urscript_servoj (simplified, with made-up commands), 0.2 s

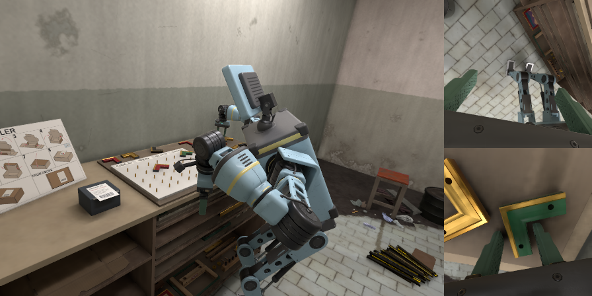R joints 109 90 -76 42 -92 92 -122, 288 -833 887, 0 -1 -100, 96 -27 0, 43. L joints 130 84 -70 118 -62 105 -138, 371 382 1043, 1 -26 -97, 0 -97 26, 110. Torso joints 354. Base. Camera 367 1129 1486, -5 -94 -34, -99 1 11
right: servoj([1.9096, 1.5695, -1.3251, 0.7377, -1.6099, 1.5973, -2.1350])
right: rq_move(156)
left: servoj([2.2772, 1.4640, -1.2253, 2.0554, -1.0876, 1.8386, -2.4116])
left: rq_move(0)
set_torso([0.354])
set_base([0.000, 0.000, 0.0000])

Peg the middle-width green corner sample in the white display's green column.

right: servoj([1.9066, 1.5728, -1.3274, 0.7451, -1.6048, 1.5941, -2.1311])
